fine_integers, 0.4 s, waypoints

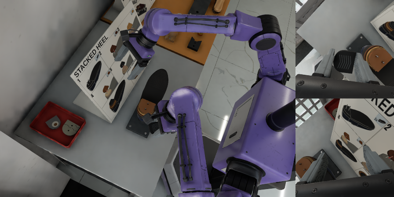R 596 58 233, 27 48 -84, 87 -49 0, 80. L 402 197 197, 21 17 -96, 62 -78 0, 45. Base. Camera 394 469 940, 9 -43 -90, -88 -45 13
59648,5847,23328,-23818,-14010,-7110,8019,40168,19668,19672,-28542,-9920,-3989,4538,0,0,0

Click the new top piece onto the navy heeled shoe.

59632,5839,23351,-23795,-14030,-7081,8019,42446,15403,20799,-30217,-5094,-4207,3557,-1,-2,5
